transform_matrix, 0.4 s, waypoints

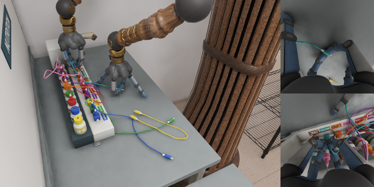R 658 -360 976, 4 5 -100, 91 41 6, 0, tips 0 -10 179, 11 -1 179, 0 9 180, -9 1 179. L 497 -187 863, 0 0 -100, -78 -63 0, 7, tips 0 13 161, 135 0 167, 0 -14 161, -135 0 167. Base. Camera 861 629 1562, -40 -67 -63, -86 51 1
right matrix: -0.417 0.908 0.039 0.658 0.908 0.415 0.053 -0.360 0.032 0.057 -0.998 0.976; gripper: 0.000; thumb: 0.000 -0.010 0.179; index: 0.011 -0.001 0.179; middle: 0.000 0.009 0.180; ring: -0.009 0.001 0.179
left matrix: 0.625 -0.780 0.000 0.497 -0.780 -0.625 0.000 -0.187 0.000 0.000 -1.000 0.863; gripper: 0.007; thumb: 0.000 0.013 0.161; index: 0.135 0.000 0.167; middle: 0.000 -0.014 0.161; ring: -0.135 0.000 0.167
base: 0.000 0.000 0.000

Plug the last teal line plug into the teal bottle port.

right matrix: -0.416 0.909 0.033 0.658 0.909 0.415 0.047 -0.359 0.029 0.050 -0.998 0.962; thumb: 0.000 0.011 0.165; index: -0.020 0.000 0.158; middle: 0.000 -0.022 0.157; ring: 0.021 0.000 0.157
left matrix: 0.625 -0.781 -0.002 0.497 -0.781 -0.625 0.001 -0.187 -0.002 0.000 -1.000 0.859; gripper: 0.000; thumb: 0.001 -0.003 0.148; index: 0.129 0.000 0.171; middle: -0.004 0.011 0.140; ring: -0.129 0.000 0.171
